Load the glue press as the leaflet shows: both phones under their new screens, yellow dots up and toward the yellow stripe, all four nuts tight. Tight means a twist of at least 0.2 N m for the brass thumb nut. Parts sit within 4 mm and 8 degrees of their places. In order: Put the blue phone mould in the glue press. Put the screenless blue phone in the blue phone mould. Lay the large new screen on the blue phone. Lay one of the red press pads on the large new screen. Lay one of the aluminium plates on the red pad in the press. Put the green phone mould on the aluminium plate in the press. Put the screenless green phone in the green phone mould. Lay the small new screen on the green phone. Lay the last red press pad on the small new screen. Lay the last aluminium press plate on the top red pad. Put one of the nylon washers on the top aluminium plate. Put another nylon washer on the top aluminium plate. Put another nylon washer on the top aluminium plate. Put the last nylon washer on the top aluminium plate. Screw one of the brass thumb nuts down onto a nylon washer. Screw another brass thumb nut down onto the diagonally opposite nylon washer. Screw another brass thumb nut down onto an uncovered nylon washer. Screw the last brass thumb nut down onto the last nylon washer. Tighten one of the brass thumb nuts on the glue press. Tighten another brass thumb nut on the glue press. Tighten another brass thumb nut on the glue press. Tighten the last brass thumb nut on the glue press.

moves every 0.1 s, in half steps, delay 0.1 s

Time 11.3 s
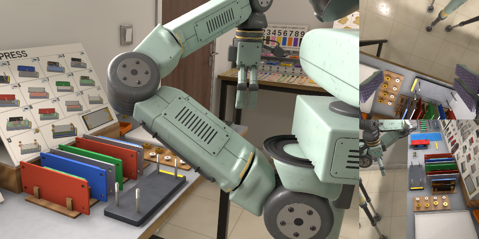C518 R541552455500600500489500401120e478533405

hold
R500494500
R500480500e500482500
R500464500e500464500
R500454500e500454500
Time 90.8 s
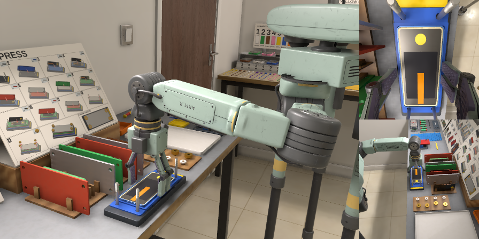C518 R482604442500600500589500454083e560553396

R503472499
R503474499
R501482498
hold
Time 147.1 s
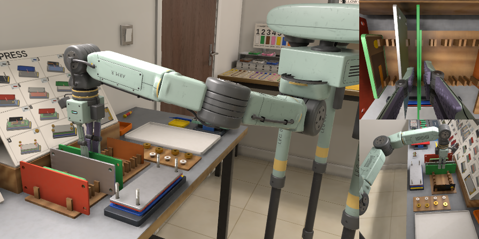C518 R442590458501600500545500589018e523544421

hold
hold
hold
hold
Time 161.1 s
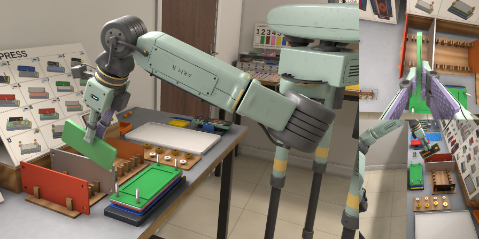C518 R454567429464589529536484592007e558548397

R558504503551472507500
R556512504551472507500
R554520503551472507500
R554526503551472507500
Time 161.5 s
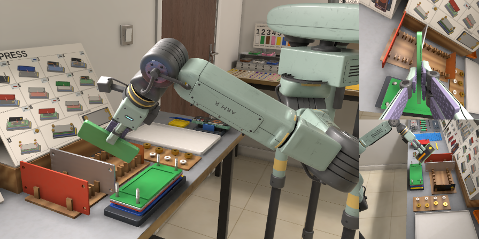C518 R465567429453575547521457588007e576564391

R554526503549474506500
R556528504549474506500
R558532503551472507500e593620538
R560536503551474507500
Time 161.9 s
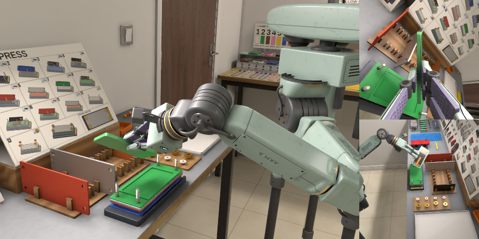C518 R478573431437550560506426567007e596585393

R562538504549474506500
R564540503549474506500
R554538503545476505500
R540540507542478506500
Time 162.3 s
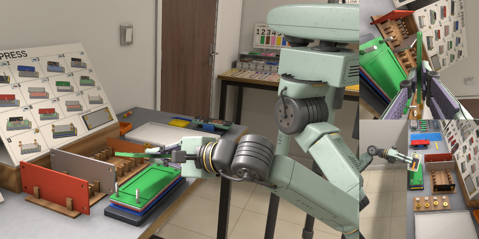C518 R491581431423524559499407537007e616611407

R522538510537480504500
R511536510533482503500
R506528508527486503500
R503520505518490502500
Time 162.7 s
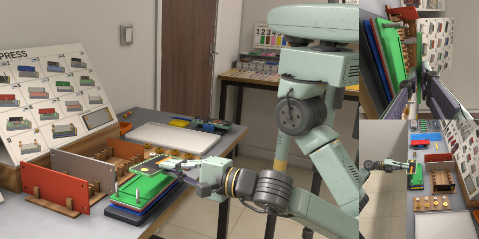C518 R496588433414507551499401512007e625628427

R501510503510494501500
hold
R500500500
hold
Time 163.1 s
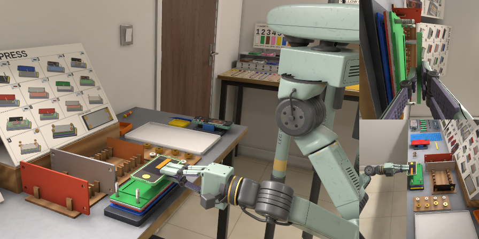C518 R497592434411499546500400500007e627633434

R500502500
R500510500
R500522500
R500534500
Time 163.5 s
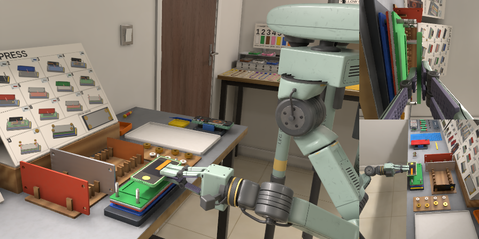C518 R497593434411500546500400500007e627633434

R500540500
R500532500
R500518500
R500508500
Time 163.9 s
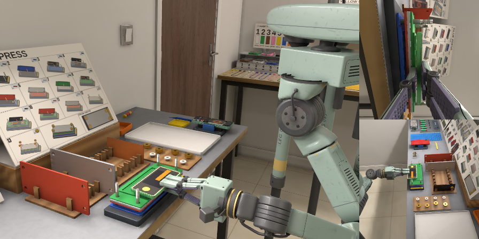C518 R497600434411499546501400500007e627636439

Re497504503
R500500500
hold
hold
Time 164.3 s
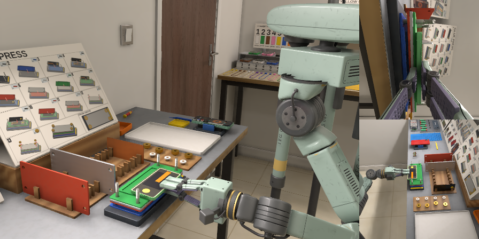C518 R497601434411500546500400500007e627637440

hold
R500498500
R500496500
hold
hold
hold
R500500500500500500514
R500500500500500500506
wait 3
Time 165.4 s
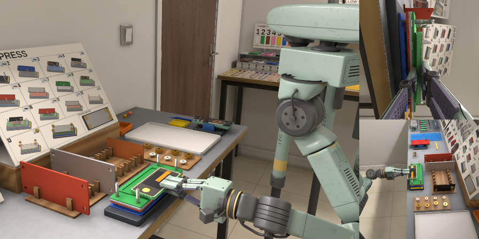C518 R497600434411500546500400500007e627636439

hold
hold
hold
R505500497
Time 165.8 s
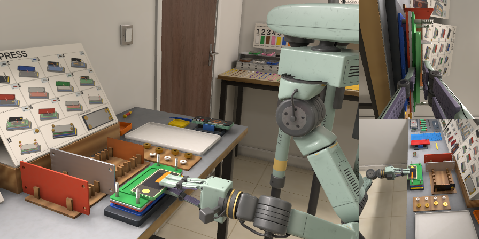C518 R497600434411500546500400500013e627636439

R513500494
R520498490497500495540
R526492486494500487540
R525482487487500477540
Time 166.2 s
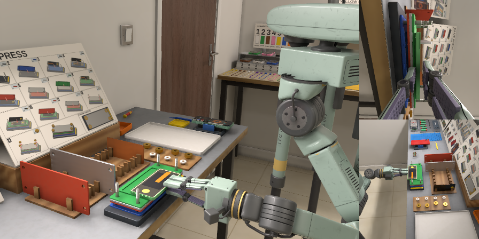C518 R500600432411502546498400501014e629635439

R518472491481500464540
R505468497477500454540e518370384
R497468501476500452540e498350381
R489474507476500454540
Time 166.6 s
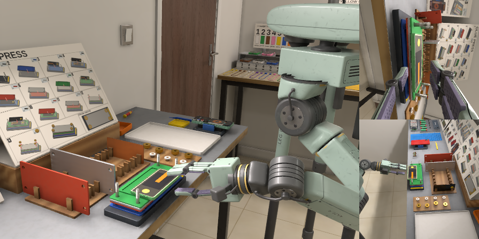C518 R503594430416533543470406515046e635615422

R482476511474500451500
R477480511474500451500
R475482511476500454500
R475482513476500454500
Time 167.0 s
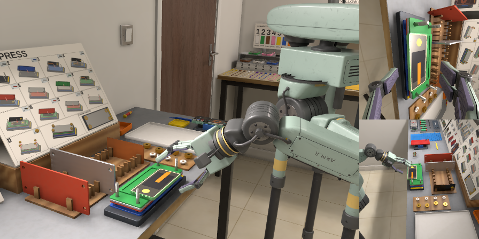C518 R499590432432564535443423529078e626581401

R477486513476500452500
R477494511474500451500
R477506511474500451500
R477512511474500453500
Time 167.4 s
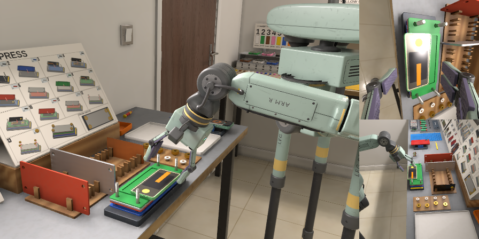C518 R494588435463591520420458542082e604550394

R479514512474500453500e370424522
R482510509478500459500e382466517
R485508508483500469500e406488515
R490506505488500479500e439494511
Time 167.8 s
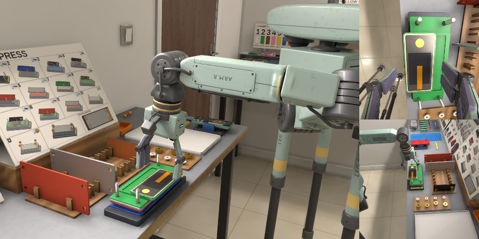C518 R490590437491599505412490546082e578534397

hold
hold
hold
hold
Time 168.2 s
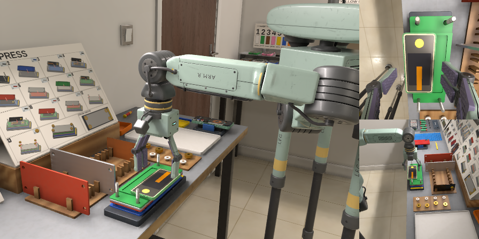C518 R489591438500600500411500546082e570534399

R500500500
R500502500
hold
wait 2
R500508500
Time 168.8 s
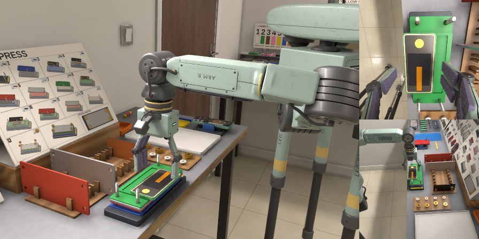C518 R489591438500600500411500546082e570534399

R498516499
R498524499
R498526499
R501522498
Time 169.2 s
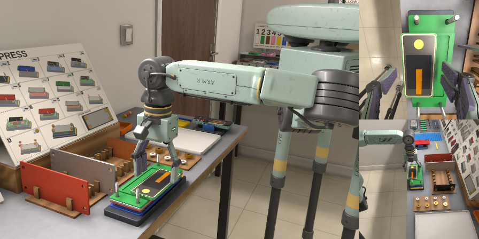C518 R488594438500600500411500546082e570535398

R500514500
hold
hold
R501500498500500500472
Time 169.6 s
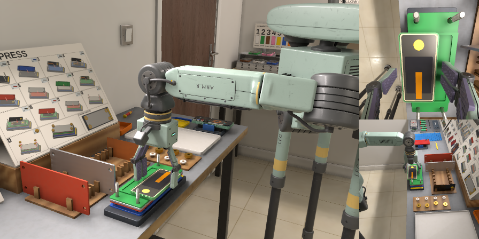C518 R488597438500600500411500546082e570536398

hold
R500500500
hold
hold
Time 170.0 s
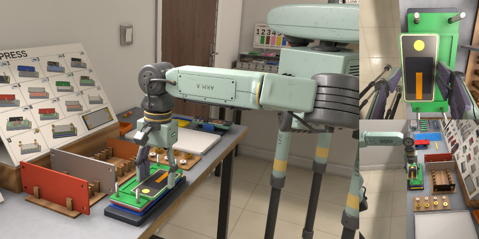C518 R489597437500600500411500546066e570536398

hold
hold
hold
hold
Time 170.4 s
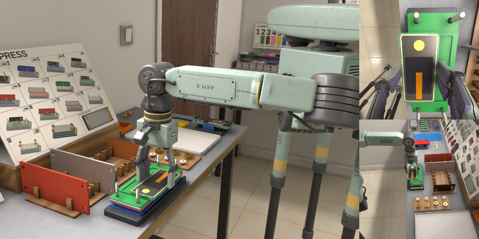C518 R488597437500600500411500546065e570536398

hold
R500480500500502500500
R500458500500506500500
R500440500500528500500
R500436500500554500500
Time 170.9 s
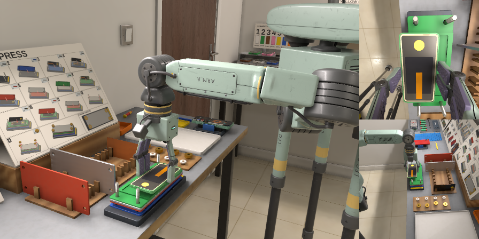C518 R488591437500600500413500550065e570535398

R497456501500578500500
R494478504500596500500
R494494504501606498500
R494496504498608499500
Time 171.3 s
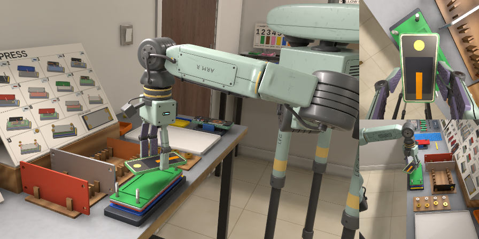C518 R488583438500600500457500591065e568536398

R494498504498604499500e486518497
R496498507500608500500e489506501
R494500506500606500500e490512499
R494502506500606500500e493500502
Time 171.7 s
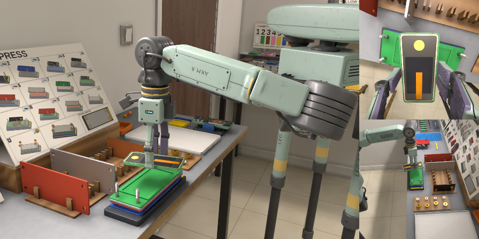C518 R487583439500600500533500594065e565540397

R492502504500606500500e493500502
R492502504500606500500e489508501
R492504506500608500500e493500502
R491506508500608500500e489504502
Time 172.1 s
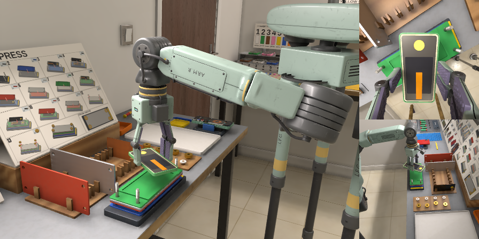C518 R485584440500600500590500544065e563542398

R494506506500604500500e493500502
R494512504500600500500e496502501
R497530503500578500500e497514497
R497548503500558500500
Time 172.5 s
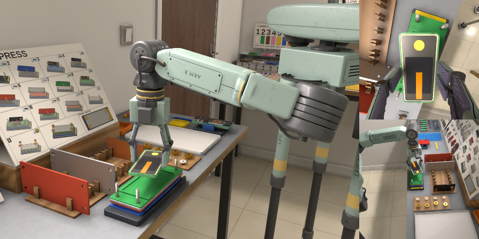C518 R484585441500600500598500481065e561542398

R497550501500530500500
R500538500500512500500
R500520500
hold
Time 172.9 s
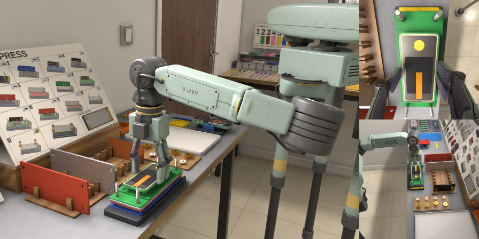C518 R483595441500600500589500454065e561547397

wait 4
R503498499
hold
hold
hold
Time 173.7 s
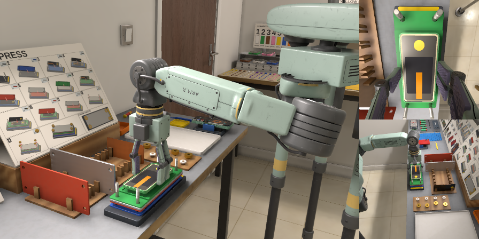C518 R484595441500600500589500455065e561548397

R498502499495500496500
R499504497492500493500
R499504497491500495500
R500504500
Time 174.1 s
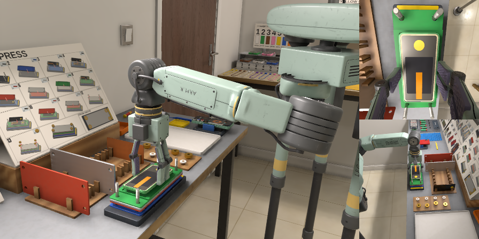C518 R484596441503600497589496455065e559547397

hold
R499500504
R498500506
R498500506
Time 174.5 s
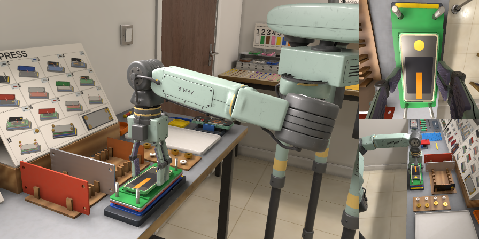C518 R483596441503600495589495455065e558546398

R499500504502500501500
R500502500504500501500
R501504498506500502500
R501504498507500504500
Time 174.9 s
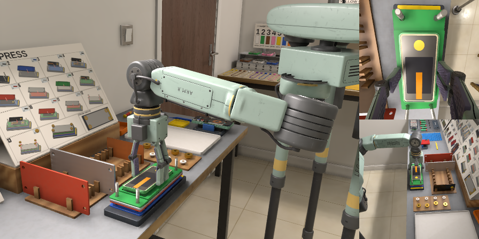C518 R483597442503600496589496455065e558547398

R503502499
R503502497503500503500
hold
hold
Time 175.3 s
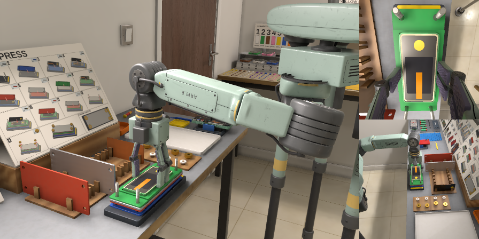C518 R483597442501600499589499455065e561549397

hold
R500500500500500500514
R500500500500500500509
hold
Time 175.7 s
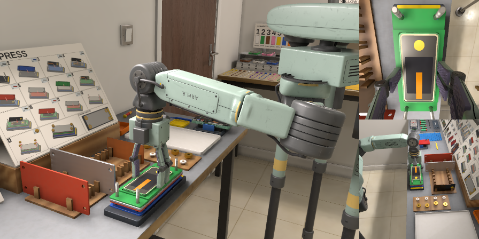C518 R484598441500600500589500454067e561549396

hold
R500494500
R500482500
R500472500
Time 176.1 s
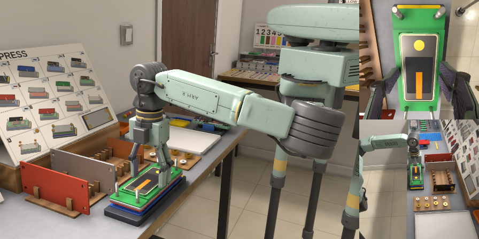C518 R484597441500600500589500454075e561549396

R500470500
R500476500
hold
hold
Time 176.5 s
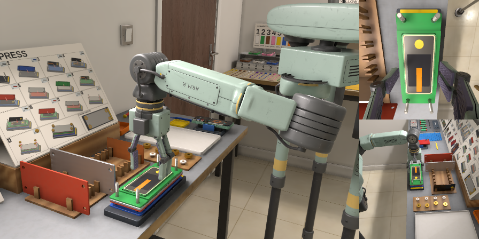C518 R484592441500600500589500454075e561546397

hold
hold
R496482505500492500460
R491462514500482500460
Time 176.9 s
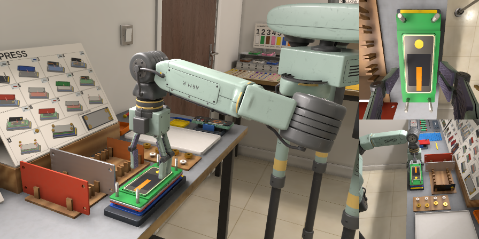C518 R484591441500600500589500455075e561546397

R480450540500458500460
R469452566500436500460
R462468586500420500460
R458484598500412500465
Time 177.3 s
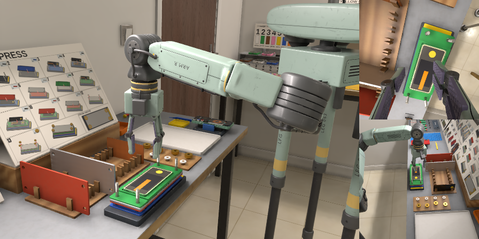C518 R480583449500600500598500481053e555538402

R458494604500410500500e428476552
R458496606499408502500e422486556
R457498604501410503500e422502556
R457500602501412503500e427500560
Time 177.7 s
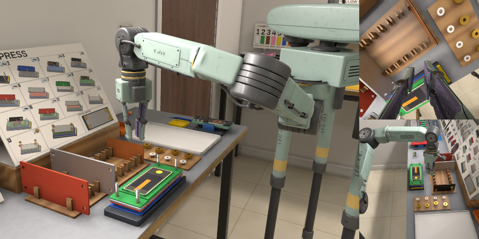C518 R470580473501600499586500551018e539531413

R459508596502422501500e435496562
R464516581500438500500e446504554
R476522551499462502500e458526530
R488526523501482503500e476532509
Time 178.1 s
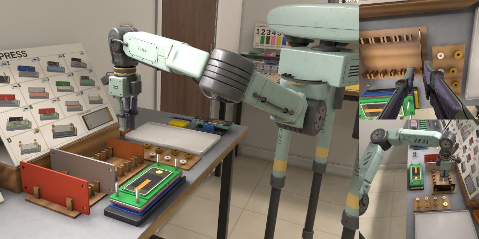C518 R463581490501600500552500585018e525531426

R496518507e494516498
Re501504498
hold
hold
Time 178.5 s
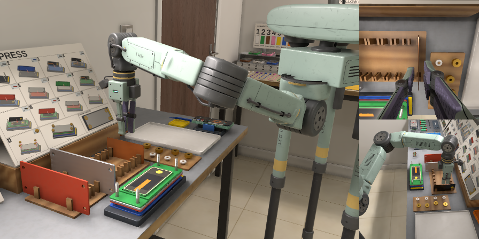C518 R461585493500600500545500589018e522535427

R501510498
R500520500
R498534499
R498542499
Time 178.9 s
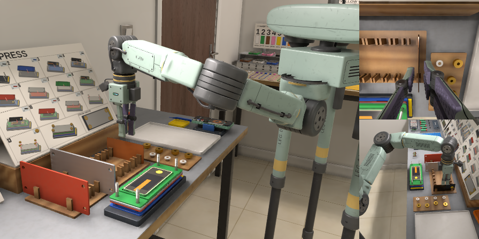C518 R461588493500600500545500589018e522536427

R498540499
R500528500
R500514500
hold
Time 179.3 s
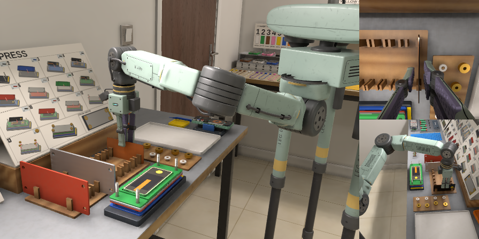C518 R461595493500600500546500589018e521539426

hold
R500500500498500499482
hold
R500500500500500500500
hold
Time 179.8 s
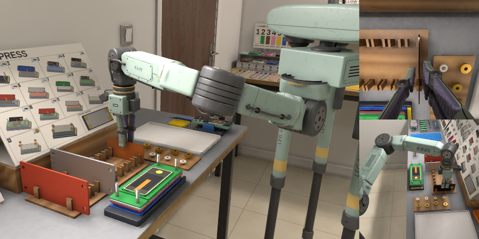C518 R461595493500600500546500589014e521539426

hold
hold
hold
hold
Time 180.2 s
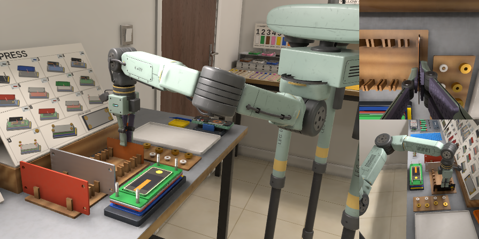C518 R461595493500600500546500589001e521539426

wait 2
R500490500
R500478500
R500464500
R501456498
